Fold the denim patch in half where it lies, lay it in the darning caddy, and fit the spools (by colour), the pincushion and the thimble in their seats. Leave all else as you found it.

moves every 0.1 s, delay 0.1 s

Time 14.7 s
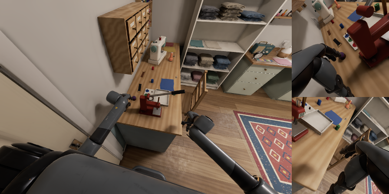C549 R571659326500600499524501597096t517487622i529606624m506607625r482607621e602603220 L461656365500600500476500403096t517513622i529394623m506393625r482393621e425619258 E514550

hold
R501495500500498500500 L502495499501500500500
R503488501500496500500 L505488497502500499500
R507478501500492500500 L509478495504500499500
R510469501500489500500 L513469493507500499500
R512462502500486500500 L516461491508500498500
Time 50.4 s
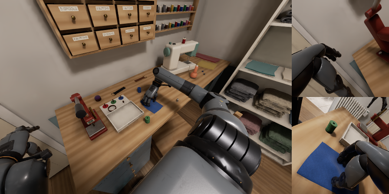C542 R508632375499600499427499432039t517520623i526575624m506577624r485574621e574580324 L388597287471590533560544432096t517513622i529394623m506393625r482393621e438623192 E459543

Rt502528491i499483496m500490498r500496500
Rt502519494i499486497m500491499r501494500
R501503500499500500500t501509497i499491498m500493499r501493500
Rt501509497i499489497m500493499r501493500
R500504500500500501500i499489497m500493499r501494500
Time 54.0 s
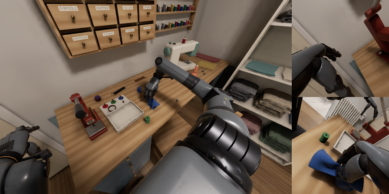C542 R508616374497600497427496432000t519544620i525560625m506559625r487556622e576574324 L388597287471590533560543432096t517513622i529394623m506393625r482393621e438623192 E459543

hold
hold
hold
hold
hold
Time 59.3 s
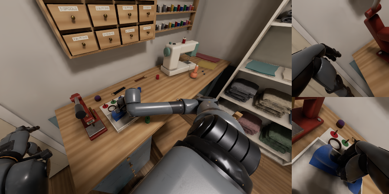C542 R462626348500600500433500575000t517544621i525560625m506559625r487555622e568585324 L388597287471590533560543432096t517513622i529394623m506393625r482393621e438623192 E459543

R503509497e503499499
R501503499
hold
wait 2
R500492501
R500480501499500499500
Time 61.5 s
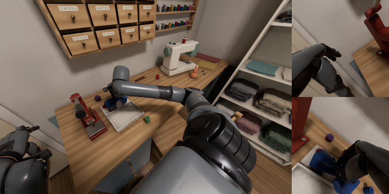C542 R449605362501600499433501575000t517543621i525560625m506558625r487554621e553580334 L388597287471590533560543432096t517513622i529394623m506393625r482393621e438623192 E459543

hold
hold
hold
hold
hold
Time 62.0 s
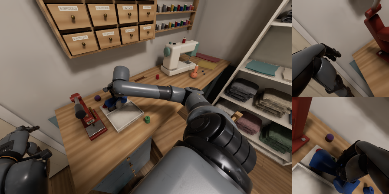C542 R449605362501600499433501575000t517543621i525560625m506558625r487554621e553580334 L388597287471590533560543432096t517513622i529394623m506393625r482393621e438623192 E459543

hold
hold
hold
R496503505501500501500
R492508509
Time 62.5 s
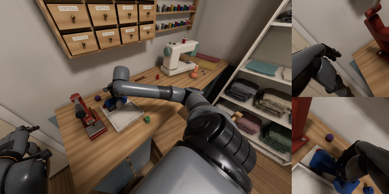C542 R449605363501600500433501575000t517543621i525560625m506558625r487554621e553580334 L388597287471590533560543432096t517513622i529394623m506393625r482393621e438623192 E459543

R493514508
R497517503500500501500
R504516495
R509512490
R512509487e515500495
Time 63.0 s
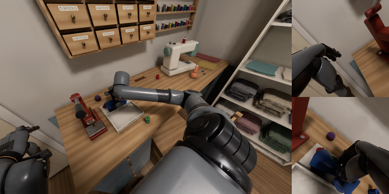C542 R449614363499600500433500575000t517543621i525560625m506558625r487554621e554583332 L388597287472590533560543432096t517513622i529394623m506393625r482393621e438623192 E459543

R513508486
R513507485
R513506485
R514506486
R513507486
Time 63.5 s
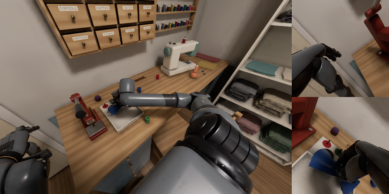C542 R455617356499600500433499575000t517543621i525560625m506558625r487554621e561583329 L388597287472590533560543432096t517513622i529394623m506393625r482393621e438623192 E459543

R512508486
R512509485
R512509487
R511510488
R510512489
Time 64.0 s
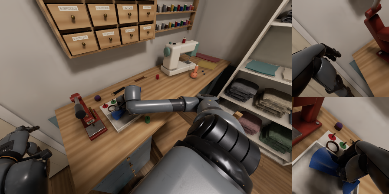C542 R462621349499600500433499575000t517543621i525560625m506558625r487554621e568583325 L388597287472590533560543432096t517513622i529394623m506393625r482393621e438623192 E459543

R508514491
R505515494
R503514497
R501508499
hold
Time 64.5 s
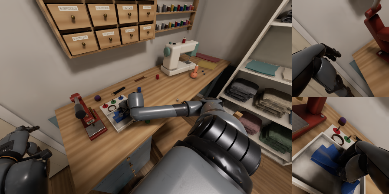C542 R465629345499600500433499575000t517543621i525560625m506558625r487554621e572585321 L388597287471590533560543432096t517513622i529394623m506393625r482393621e438623192 E459543

hold
R500502500
hold
Rt503515494i499484494m500494497r500498498
Rt501501500i499493498m500498499r500503499
Rt500487503i500504500m500506500r499511500
Rt500484503i501506500m500507500r499509500
Rt499484502i501507500m500507500r499509500
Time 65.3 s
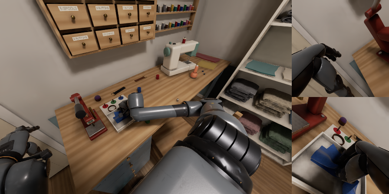C542 R465629345499600500433500575007t517537623i525561625m506561624r486560621e572585321 L388597287471590533560543432096t517513622i529394623m506393625r482393621e438623192 E459543

R500500500t500493501m500503500r500503500
Rt500499500i500501500
Rt500502500m500499500
Ri500499500
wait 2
R500501500
R500504500
